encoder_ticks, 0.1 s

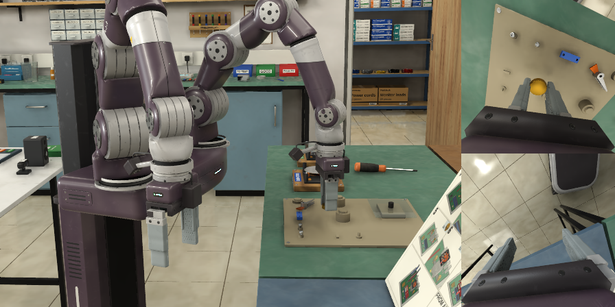R joints 41 4 25 118 0 34 -41, 285 -383 139, 0 0 -100, 0 100 0, 94. L joints -2 26 19 113 0 23 31, 402 174 60, 0 0 -100, -48 88 0, 33. Torso joints 674. Base. Camera 770 -1222 529, -40 89 -23, 91 41 -2
2512,2092,2334,3385,2048,2430,1584,94,2020,2339,2266,3329,2044,2305,2406,33,674,0,0,2048

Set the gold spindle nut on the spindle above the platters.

2511,2092,2334,3385,2048,2430,1584,94,2113,2305,2273,3362,2043,2301,2568,26,674,0,0,2048
